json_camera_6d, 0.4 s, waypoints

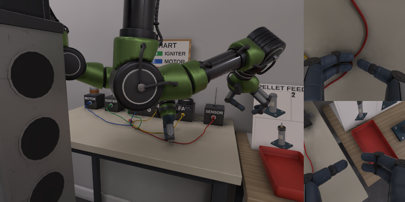R 327 34 631, 42 79 45, 68 6 -73, 24, tips 0 -21 129, 12 20 131, -12 20 131. L 70 155 715, 9 97 22, 0 22 -97, 7, tips 0 13 128, 12 -10 129, -12 -11 130. Base. Camera 312, 2 -97 -22
{"right": {"position": [0.327, 0.034, 0.631], "rotation": [0.601, -0.609, 0.518, 0.683, 0.055, -0.728], "gripper": 0.024, "thumb": [0.000, -0.021, 0.129], "index": [0.012, 0.020, 0.131], "middle": [-0.012, 0.020, 0.131]}, "left": {"position": [0.070, 0.155, 0.715], "rotation": [0.996, -0.084, -0.020, -0.001, 0.225, -0.974], "gripper": 0.007, "thumb": [0.000, 0.013, 0.128], "index": [0.012, -0.010, 0.129], "middle": [-0.012, -0.011, 0.130]}, "base": [0.000, 0.000, 0.000]}

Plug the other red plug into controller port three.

{"right": {"position": [0.327, 0.034, 0.632], "rotation": [0.595, -0.608, 0.526, 0.692, 0.054, -0.720], "gripper": 0.025, "thumb": [0.000, -0.022, 0.129], "index": [0.012, 0.021, 0.131], "middle": [-0.012, 0.021, 0.131]}, "left": {"position": [0.069, 0.156, 0.716], "rotation": [0.996, -0.088, -0.020, 0.000, 0.227, -0.974], "gripper": 0.029, "thumb": [0.000, 0.022, 0.130], "index": [0.012, -0.021, 0.131], "middle": [-0.012, -0.025, 0.131]}, "base": [0.000, 0.000, 0.000]}
